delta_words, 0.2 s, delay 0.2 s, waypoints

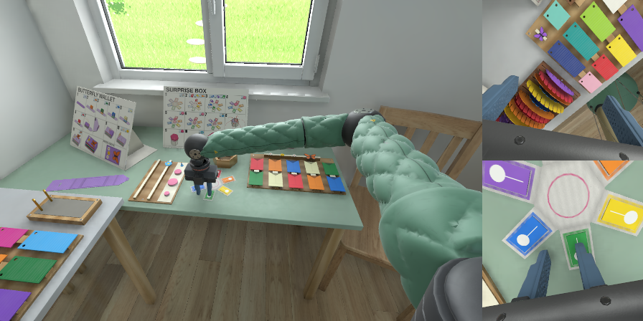R -141 611 608, 0 100 0, 99 0 -13, 33. L -711 248 -7, 0 100 0, 90 0 43, 110. Head -25 37. Camera 626, 0 60 80, 100 0 0

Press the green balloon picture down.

R left 4 up 21 away 1 tipaway 0 open 23 L right 0 E504500
